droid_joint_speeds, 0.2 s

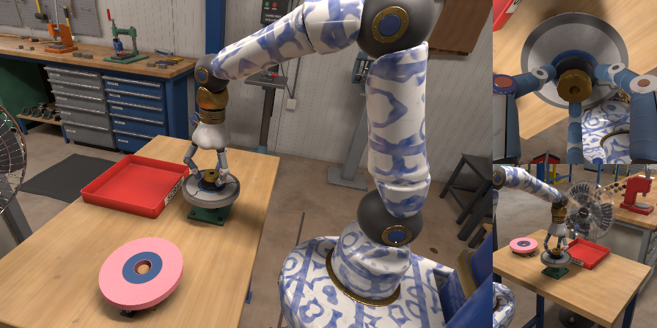R joints -12 12 -18 107 4 62 143, 461 -28 123, -1 0 -100, -87 -49 0, 52, tips 0 -33 147, 30 17 147, -29 17 147. Torso joints 495. Base. Camera 192 469 503, 29 -80 -52, -92 -38 8

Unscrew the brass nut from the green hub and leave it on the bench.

[0.00, 0.00, 0.00, 0.00, 0.00, -0.01, 0.00, 0.65, 0.000, 0.006, 0.004, -0.007, -0.005, 0.000, 0.007, -0.005, 0.000, 0.000, 0.000, 0.000, 0.00]
